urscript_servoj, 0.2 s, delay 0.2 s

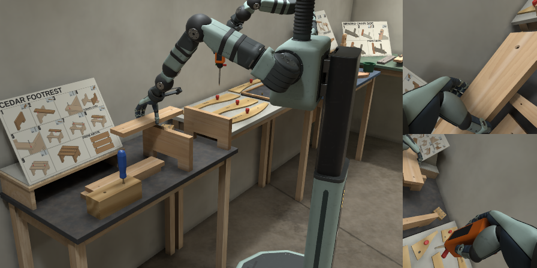R joints 159 64 38 112 60 -9 -54, 485 -331 404, 0 0 -100, 98 17 0, 36, tips 12 15 104, 18 64 105, 3 64 105, -11 64 102. L joints 120 6 18 89 9 5 -20, 610 116 201, 1 1 -100, -96 27 0, 70, tips 13 3 104, 18 -80 105, 3 -80 105, -11 -80 102. Torso joints 805. Base. Camera -245 1576 832, 36 -85 -38, -92 -40 2
servoj([2.7716, 1.1083, 0.6708, 1.9578, 1.0481, -0.1514, -0.9441]) # right
rq_move(142) # right
set_thumb([0.012, 0.015, 0.104]) # right
set_index([0.018, 0.064, 0.105]) # right
set_middle([0.003, 0.064, 0.105]) # right
set_ring([-0.011, 0.064, 0.102]) # right
servoj([2.0966, 0.0963, 0.3189, 1.5592, 0.1514, 0.0833, -0.3422]) # left
rq_move(32) # left
set_thumb([0.013, 0.003, 0.104]) # left
set_index([0.018, -0.080, 0.105]) # left
set_middle([0.003, -0.080, 0.105]) # left
set_ring([-0.011, -0.080, 0.102]) # left
set_torso([0.805])
set_base([0.000, 0.000, 0.0000])

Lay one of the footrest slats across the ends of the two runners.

servoj([2.7734, 1.1063, 0.6723, 1.9591, 1.0498, -0.1521, -0.9417]) # right
rq_move(189) # right
set_thumb([0.014, 0.052, 0.089]) # right
set_index([0.017, 0.042, 0.099]) # right
set_middle([0.004, 0.051, 0.101]) # right
set_ring([-0.010, 0.057, 0.101]) # right
servoj([2.1432, -0.0817, 0.4577, 1.6871, 0.3173, 0.1809, -0.1236]) # left
rq_move(80) # left
set_thumb([0.012, -0.011, 0.105]) # left
set_index([0.017, -0.072, 0.106]) # left
set_middle([0.003, -0.075, 0.105]) # left
set_ring([-0.010, -0.077, 0.103]) # left
set_base([0.000, 0.000, 0.0001])
